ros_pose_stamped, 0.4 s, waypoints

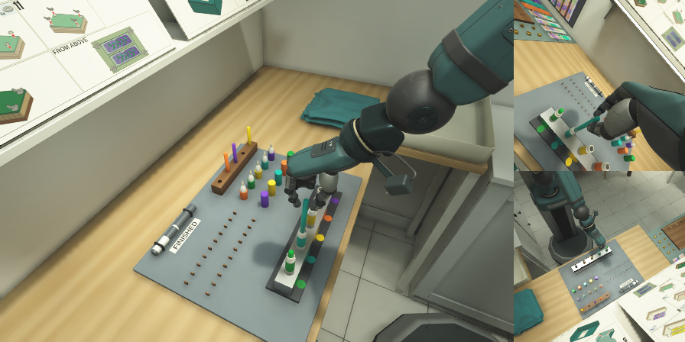R 538 122 989, 4 0 -100, 97 23 4, 6, tips 15 32 124, 16 61 126, 6 45 62. Camera 434 451 1383, 38 -62 -68, -87 -49 -4
pose: {position: {x: 0.5383, y: 0.1218, z: 0.9888}, orientation: {x: 0.622, y: 0.783, z: 0.013, w: 0.015}}
gripper: {position: 0.0059}
thumb: {thumb_x: 0.0152, thumb_y: 0.0321, thumb_z: 0.1245}
index: {index_x: 0.0163, index_y: 0.0611, index_z: 0.1260}
middle: {middle_x: 0.0065, middle_y: 0.0448, middle_z: 0.0624}

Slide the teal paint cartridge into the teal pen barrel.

pose: {position: {x: 0.5386, y: 0.1210, z: 1.0135}, orientation: {x: 0.626, y: 0.780, z: 0.017, w: 0.014}}
gripper: {position: 0.0077}
thumb: {thumb_x: 0.0153, thumb_y: 0.0313, thumb_z: 0.1245}
index: {index_x: 0.0152, index_y: 0.0626, index_z: 0.1255}
middle: {middle_x: 0.0065, middle_y: 0.0437, middle_z: 0.0705}
